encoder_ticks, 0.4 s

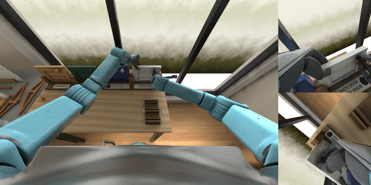R joints 50 24 -71 91 2 -63 -104, 609 -115 164, 100 0 0, 0 8 -100, 19, tips 15 30 124, 23 63 125, 6 64 125. L joints 55 1 -36 58 28 -57 39, 646 7 171, 0 -42 -91, -100 0 0, 13, tips 15 -33 124, 24 -60 125, 6 -61 125. Torso joints 387. Base. Head 0 56. Camera 114 0 631, 56 0 -83, 0 -100 0
2619,2322,1238,3081,2068,1329,861,19,15,30,124,23,63,125,6,64,125,2673,2062,1633,2708,2367,1396,2491,13,15,-33,124,24,-60,125,6,-61,125,387,0,0,2048,2048,2686

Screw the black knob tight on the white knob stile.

2490,2395,1395,3093,2135,1708,1077,4,16,43,120,22,57,123,6,58,122,2673,2061,1633,2706,2367,1397,2491,0,18,-59,114,21,-46,119,5,-48,119,387,0,0,2048,2048,2686
